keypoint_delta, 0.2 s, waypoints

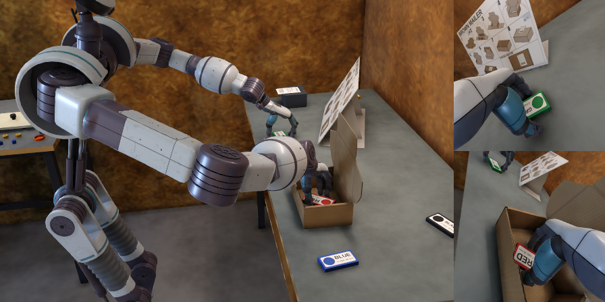R 243 908 1336, 10 99 -6, 60 -1 80, 67, tips 22 14 153, 30 102 155, 5 101 154. L 176 926 1864, 0 100 0, -98 0 -22, 77, tips 21 -9 153, 30 -106 154, 6 -106 155. Base. Camera 946, -3 47 88, 100 7 0

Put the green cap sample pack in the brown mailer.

R500500500503500504498501496t500500500i500499500m500500500 L501500500500499499500499499t500500500i500500500m500499499 B500500500
